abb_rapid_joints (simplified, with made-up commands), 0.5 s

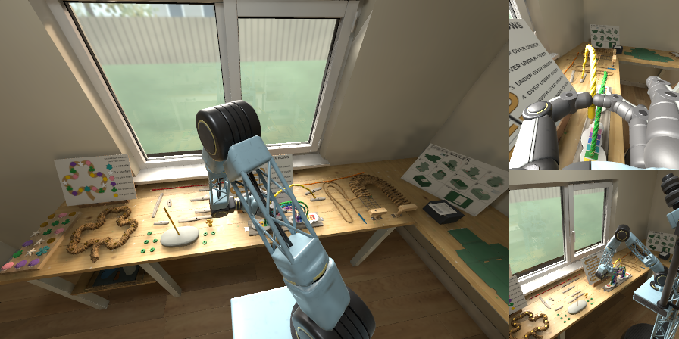R joints -29 43 0 123 -67 82 -104, 560 -10 222, 14 -96 -24, -99 -15 1, 0, tips 0 -15 158, 30 98 175, 0 8 160, -30 95 176. Torso joints 505. Base. Camera 24 188 906, 75 -14 -65, -19 -98 0
MoveAbsJ [-29.2,42.6,-0.2,122.9,-66.7,81.7,-104.4], v10, fine, tool0;
g_MoveTo 0.0;
Set_thumb [0.0,-14.7,157.9];
Set_index [30.3,98.4,175.4];
Set_middle [0.0,7.7,159.9];
Set_ring [-30.3,94.9,176.4];
Set_torso [504.8];
Set_base [0.0,0.0,0.0];

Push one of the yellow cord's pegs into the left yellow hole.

MoveAbsJ [-34.8,59.0,-1.4,114.4,-63.0,89.1,-96.5], v200, fine, tool0;
Set_thumb [0.0,0.9,148.1];
Set_middle [0.0,-17.7,142.0];
Set_ring [-30.3,94.6,176.6];
Set_base [0.1,0.0,0.0];
